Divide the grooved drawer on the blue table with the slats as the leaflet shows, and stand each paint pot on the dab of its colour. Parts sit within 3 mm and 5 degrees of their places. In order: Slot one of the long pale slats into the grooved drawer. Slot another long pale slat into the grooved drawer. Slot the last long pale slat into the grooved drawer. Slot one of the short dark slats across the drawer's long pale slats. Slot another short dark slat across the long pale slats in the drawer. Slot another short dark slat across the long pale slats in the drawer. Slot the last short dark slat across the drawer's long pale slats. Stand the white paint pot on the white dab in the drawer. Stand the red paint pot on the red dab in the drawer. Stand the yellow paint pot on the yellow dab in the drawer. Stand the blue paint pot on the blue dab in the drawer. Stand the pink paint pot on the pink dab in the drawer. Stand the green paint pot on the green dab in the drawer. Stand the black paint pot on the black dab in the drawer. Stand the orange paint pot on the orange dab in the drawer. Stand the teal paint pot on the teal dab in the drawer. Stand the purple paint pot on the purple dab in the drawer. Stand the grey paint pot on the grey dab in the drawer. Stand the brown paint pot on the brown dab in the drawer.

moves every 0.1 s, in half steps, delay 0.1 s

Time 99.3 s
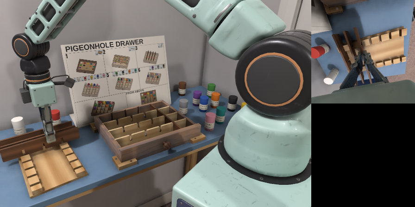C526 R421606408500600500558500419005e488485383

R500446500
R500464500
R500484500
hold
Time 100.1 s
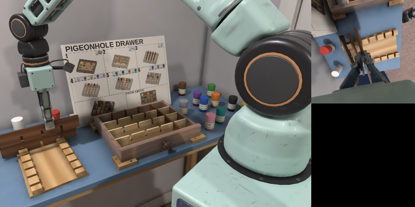C526 R424598409500600500552500415005e492479382

R578494530500544500500
R599492537500558500500
R612492540499566498500
R618494542499568498500
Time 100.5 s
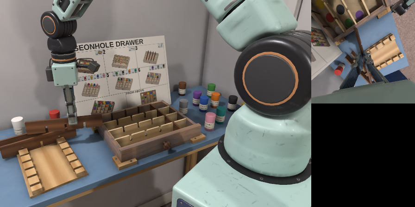C526 R445596417499600500514500401005e502469382

R619496543499568498500
R619496543499568498500
R617498544499568498500
R616500543499568498500
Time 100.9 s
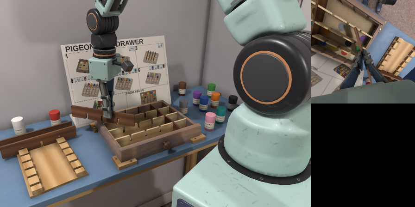C526 R471596426499600500462499408005e513462382

R616502543501568497500
R610502539501564497500
R599504537499556498500
R577508528499544498500
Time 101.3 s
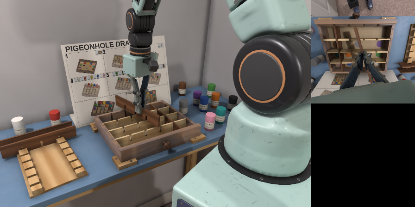C526 R496596435499600499423499436005e521460384

R551510519500530500500
R527510510502516499500
R512508505502506499500
hold
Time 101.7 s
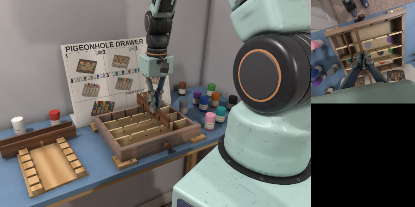C526 R503598438499600500414499449005e523460385

R500502500
hold
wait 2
R499502498
R499506498502500499500
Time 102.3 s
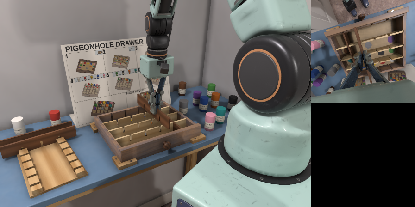C526 R503599437500600500414500449005e523461386

R501512497
R502516499
R502512499
R502506496
